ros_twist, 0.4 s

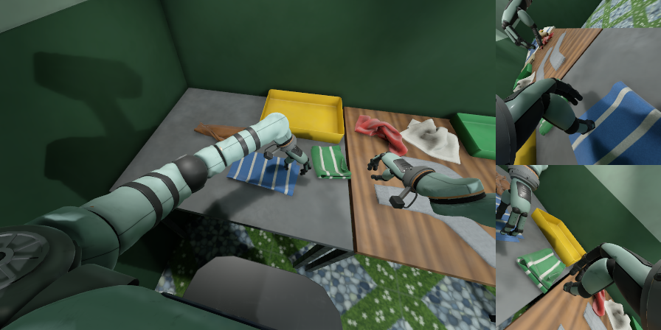R 509 -259 922, 35 14 -93, 86 35 37, 11, tips 13 17 104, 17 42 103, 3 39 99. L 520 -43 828, 0 3 -100, 6 100 3, 43, tips 13 -12 104, 18 -67 106, 3 -67 105. Base. Head 14 49. Camera 121 18 1383, 56 16 -81, 25 -97 -3

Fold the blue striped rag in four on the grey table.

right_twist: {linear: {x: 0.002, y: 0.003, z: 0.001}, angular: {x: 0.00, y: 0.00, z: 0.00}}
right_gripper: {position: 0.011}
right_thumb: {thumb_x: 0.000, thumb_y: 0.000, thumb_z: 0.000}
right_index: {index_x: 0.000, index_y: 0.000, index_z: 0.000}
right_middle: {middle_x: 0.000, middle_y: 0.000, middle_z: 0.000}
left_twist: {linear: {x: 0.001, y: 0.004, z: -0.002}, angular: {x: 0.00, y: 0.00, z: 0.00}}
left_gripper: {position: 0.043}
left_thumb: {thumb_x: 0.000, thumb_y: 0.000, thumb_z: 0.000}
left_index: {index_x: 0.000, index_y: 0.000, index_z: 0.000}
left_middle: {middle_x: 0.000, middle_y: 0.000, middle_z: 0.000}
cmd_vel: {linear: {x: 0.000, y: 0.000}, angular: {z: 0.000}}
head: {pan: 0.00, tilt: 0.00}
